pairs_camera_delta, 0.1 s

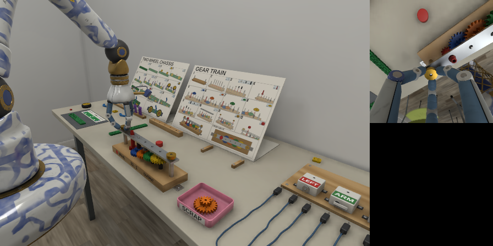R -216 7 839, -1 93 36, -41 33 -85, 23, tips 0 -21 146, 17 10 146, -15 11 146. Base. Camera 415, 1 -93 -37

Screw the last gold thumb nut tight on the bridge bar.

position x=+0 y=-1 z=+0 rotation rx=+0.0 ry=+0.1 rz=+0.0 grip=+2 thumb thumb_x=+0 thumb_y=-1 thumb_z=+0 index index_x=+0 index_y=+1 index_z=+0 middle middle_x=-2 middle_y=+1 middle_z=+0 | base forward=+0 left=+0 turn_left=+0.0
